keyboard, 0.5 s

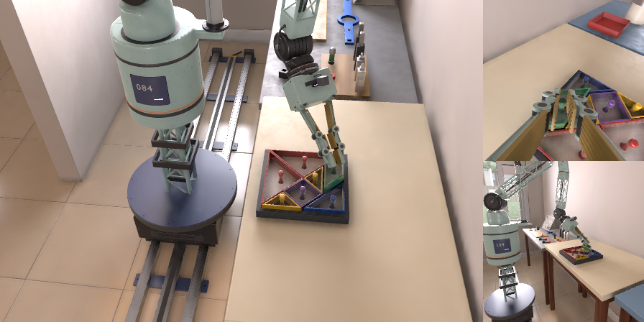R 220 921 961, 30 65 -70, -92 0 -40, 14. Camera 1015, -3 69 72, 100 4 0

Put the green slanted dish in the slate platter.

> f11 x14
